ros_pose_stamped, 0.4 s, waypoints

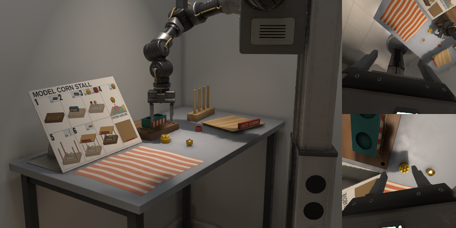R 437 -273 94, 0 0 -100, -99 -11 0, 67. L 311 57 545, 0 0 -100, 0 -100 0, 110. Base. Camera 144 1375 519, 15 -96 -23, -99 -15 0
right_pose: {position: {x: 0.4366, y: -0.2732, z: 0.0937}, orientation: {x: -0.744, y: 0.668, z: 0.000, w: 0.001}}
right_gripper: {position: 0.0668}
left_pose: {position: {x: 0.3113, y: 0.0569, z: 0.5451}, orientation: {x: -1.000, y: 0.000, z: 0.000, w: 0.000}}
left_gripper: {position: 0.1100}
base: {forward: 0.0000, left: 0.0000, turn_left: 0.000}

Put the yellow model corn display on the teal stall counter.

right_pose: {position: {x: 0.4199, y: -0.2499, z: 0.0783}, orientation: {x: -0.798, y: 0.603, z: 0.000, w: 0.001}}
left_pose: {position: {x: 0.3117, y: 0.0570, z: 0.5451}, orientation: {x: -1.000, y: 0.000, z: 0.000, w: 0.000}}
